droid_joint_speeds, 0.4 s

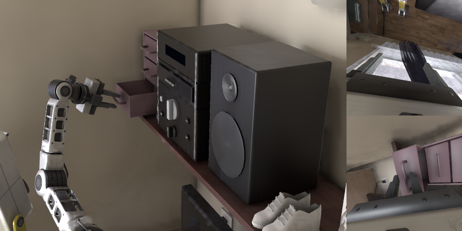R joints 98 -10 19 73 94 95 -76, 472 -431 621, 24 -89 -38, 0 -39 92, 28. L joints 166 17 -147 60 -24 115 -160, 376 223 580, 0 0 -100, 0 100 0, 110. Torso joints 470. Camera -1048 -1 1208, 85 -36 -38, -39 -92 0

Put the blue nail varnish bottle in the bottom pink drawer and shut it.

[0.03, -0.04, -0.04, -0.02, -0.05, 0.06, 0.02, 0.74, 0.00, 0.01, 0.00, 0.01, 0.00, 0.00, 0.00, 0.00, 0.000]
